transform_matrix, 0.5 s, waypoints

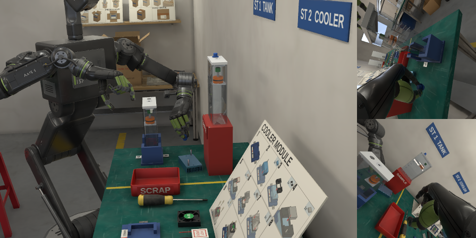R 522 -149 1045, 41 14 -90, 54 76 36, 36, tips 15 11 124, 15 82 126, 7 43 74, -10 40 66, -21 39 60. L 494 151 844, 38 7 -92, -19 98 -1, 1, tips 15 -35 124, 16 -58 125, 6 -45 66, -10 -41 59, -22 -41 53. Base. Camera 1565 -890 1389, -69 65 -31, 69 72 -3
right matrix: -0.735 0.538 0.413 0.522 0.634 0.761 0.135 -0.149 -0.242 0.361 -0.901 1.045; gripper: 0.036; thumb: 0.015 0.011 0.124; index: 0.015 0.082 0.126; middle: 0.007 0.043 0.074; ring: -0.010 0.040 0.066; little: -0.021 0.039 0.060
left matrix: -0.905 -0.189 0.381 0.494 -0.178 0.982 0.066 0.151 -0.386 -0.008 -0.922 0.844; gripper: 0.001; thumb: 0.015 -0.035 0.124; index: 0.016 -0.058 0.125; middle: 0.006 -0.045 0.066; ring: -0.010 -0.041 0.059; little: -0.022 -0.041 0.053
base: 0.000 0.000 0.000

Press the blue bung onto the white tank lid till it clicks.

right matrix: -0.734 0.539 0.413 0.522 0.634 0.761 0.135 -0.150 -0.242 0.361 -0.901 1.046; gripper: 0.037; thumb: 0.015 0.011 0.125; ring: -0.010 0.040 0.065
left matrix: -0.906 -0.189 0.380 0.495 -0.177 0.982 0.066 0.150 -0.385 -0.007 -0.923 0.968; gripper: 0.000; thumb: 0.016 -0.043 0.122; index: 0.017 -0.051 0.123; middle: 0.006 -0.044 0.064; ring: -0.010 -0.042 0.058; little: -0.022 -0.042 0.051
